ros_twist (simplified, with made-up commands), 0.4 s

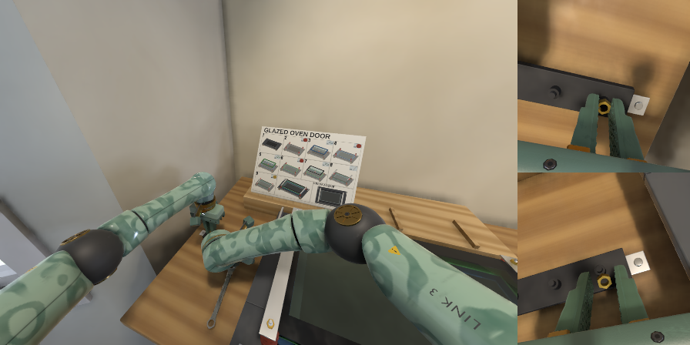R 581 38 17, 60 -26 -76, -41 -91 -1, 24. L 649 181 21, 0 0 -100, 33 94 0, 12. Base. Head 0 30. Camera 197 0 535, 87 0 -50, 0 -100 0

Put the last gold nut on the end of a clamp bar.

right_twist: {linear: {x: 0.001, y: 0.000, z: -0.002}, angular: {x: 0.00, y: 0.00, z: 0.00}}
right_gripper: {position: 0.018}
left_twist: {linear: {x: 0.000, y: 0.000, z: 0.000}, angular: {x: 0.00, y: 0.00, z: 0.00}}
left_gripper: {position: 0.010}
cmd_vel: {linear: {x: 0.000, y: 0.000}, angular: {z: 0.000}}
head: {pan: 0.00, tilt: 0.00}
